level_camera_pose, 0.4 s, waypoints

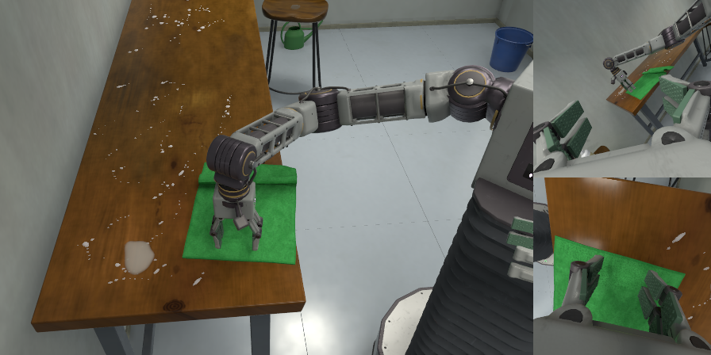R -64 799 676, 0 100 1, -100 0 7, 69. L 410 611 501, -90 7 43, 42 36 83, 112. Camera 854, 0 68 74, 100 0 0
R484700419500600501400500507069 L602653375410507543542536583112

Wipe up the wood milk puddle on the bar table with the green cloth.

R484708420 L602653375410507543542537583112
